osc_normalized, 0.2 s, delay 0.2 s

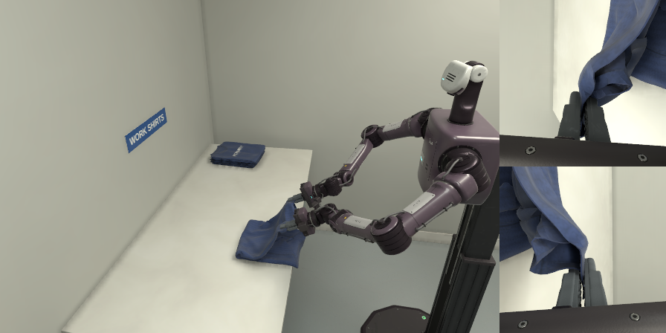R 648 -105 993, 89 0 -45, 45 1 89, 3. L 651 106 994, 89 1 -45, -45 0 -89, 4. Base. Camera 485 1268 1909, 22 -86 -47, -97 -23 -4

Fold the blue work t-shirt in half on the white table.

[0.182, 0.004, 0.154, 0.000, 0.000, 0.000, 0.99, 0.185, -0.001, 0.155, 0.000, 0.000, 0.000, 0.95, 0.000, 0.000, 0.000]
